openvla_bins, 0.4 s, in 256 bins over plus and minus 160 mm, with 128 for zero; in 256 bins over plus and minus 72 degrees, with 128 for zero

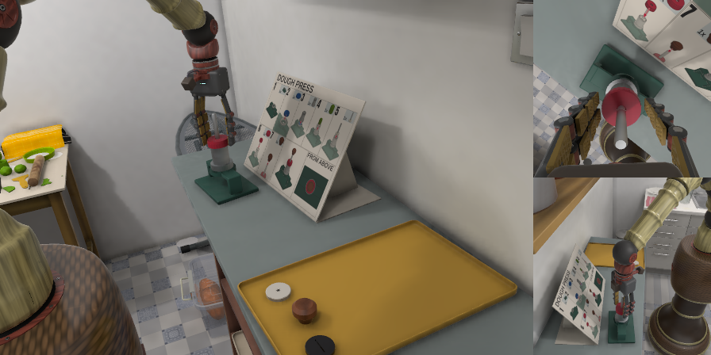R -127 -106 1237, 11 90 43, 90 9 -43, 66. Camera 574, -11 -89 -43

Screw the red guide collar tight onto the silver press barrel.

128 128 128 121 77 103 86
